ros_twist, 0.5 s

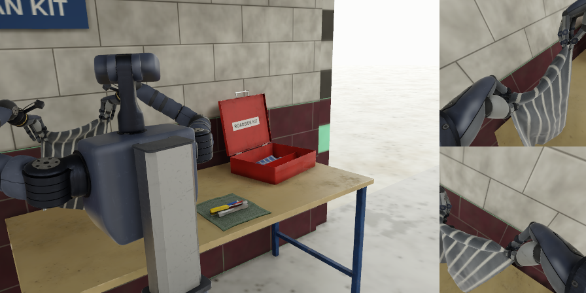R 643 -158 444, 28 31 -91, 95 6 31, 0, tips 16 40 125, 22 49 125, 8 48 126, -13 47 121, -28 49 109. L 666 72 402, 14 -40 -91, -85 43 -31, 0, tips 15 -43 124, 22 -51 126, 4 -48 126, -13 -47 122, -28 -49 110. Base. Camera -832 429 697, 74 -62 -25, -65 -76 -4

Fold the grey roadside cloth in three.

right_twist: {linear: {x: 0.046, y: -0.004, z: -0.019}, angular: {x: 0.00, y: -0.05, z: -0.07}}
right_gripper: {position: 0.000}
right_thumb: {thumb_x: 0.000, thumb_y: 0.000, thumb_z: 0.000}
right_index: {index_x: 0.000, index_y: 0.000, index_z: 0.000}
right_middle: {middle_x: 0.000, middle_y: 0.000, middle_z: 0.000}
right_ring: {ring_x: 0.000, ring_y: 0.000, ring_z: 0.000}
right_little: {little_x: 0.000, little_y: 0.000, little_z: 0.000}
left_twist: {linear: {x: 0.048, y: 0.005, z: -0.014}, angular: {x: -0.03, y: -0.03, z: -0.27}}
left_gripper: {position: 0.000}
left_thumb: {thumb_x: 0.000, thumb_y: 0.000, thumb_z: 0.000}
left_index: {index_x: 0.000, index_y: 0.000, index_z: 0.000}
left_middle: {middle_x: 0.000, middle_y: 0.000, middle_z: 0.000}
left_ring: {ring_x: 0.000, ring_y: 0.000, ring_z: 0.000}
left_little: {little_x: 0.000, little_y: 0.000, little_z: 0.000}
cmd_vel: {linear: {x: 0.000, y: 0.000}, angular: {z: 0.000}}
